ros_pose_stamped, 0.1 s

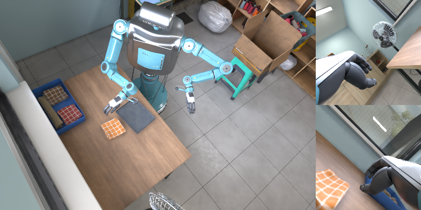R 609 -163 123, 42 -32 -85, 68 -51 53, 30, tips 15 24 124, 21 69 125, 4 69 125. L 426 379 114, 59 26 -77, -70 -31 -64, 28, tips 15 -25 125, 21 -68 125, 4 -68 125. Base. Camera 1244 135 1505, -50 0 -87, -23 97 13
right_pose: {position: {x: 0.6091, y: -0.1625, z: 0.1227}, orientation: {x: 0.861, y: 0.427, z: 0.122, w: 0.247}}
right_gripper: {position: 0.0299}
right_thumb: {thumb_x: 0.0151, thumb_y: 0.0244, thumb_z: 0.1242}
right_index: {index_x: 0.0211, index_y: 0.0692, index_z: 0.1254}
right_middle: {middle_x: 0.0039, middle_y: 0.0693, middle_z: 0.1254}
left_pose: {position: {x: 0.4264, y: 0.3785, z: 0.1136}, orientation: {x: -0.788, y: 0.513, z: -0.186, w: 0.286}}
left_gripper: {position: 0.0279}
left_thumb: {thumb_x: 0.0146, thumb_y: -0.0254, thumb_z: 0.1245}
left_index: {index_x: 0.0209, index_y: -0.0682, index_z: 0.1251}
left_middle: {middle_x: 0.0042, middle_y: -0.0684, middle_z: 0.1252}
base: {forward: 0.0000, left: 0.0000, turn_left: 0.000}

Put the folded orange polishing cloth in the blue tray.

right_pose: {position: {x: 0.6053, y: -0.1262, z: 0.1103}, orientation: {x: 0.850, y: 0.426, z: 0.138, w: 0.276}}
right_gripper: {position: 0.0297}
right_thumb: {thumb_x: 0.0152, thumb_y: 0.0238, thumb_z: 0.1242}
right_middle: {middle_x: 0.0039, middle_y: 0.0698, middle_z: 0.1254}
left_pose: {position: {x: 0.4264, y: 0.3787, z: 0.1137}, orientation: {x: -0.788, y: 0.513, z: -0.186, w: 0.285}}
left_gripper: {position: 0.0282}
left_thumb: {thumb_x: 0.0148, thumb_y: -0.0248, thumb_z: 0.1245}
left_index: {index_x: 0.0208, index_y: -0.0683, index_z: 0.1251}
left_middle: {middle_x: 0.0042, middle_y: -0.0685, middle_z: 0.1251}
base: {forward: 0.0000, left: 0.0000, turn_left: 0.001}
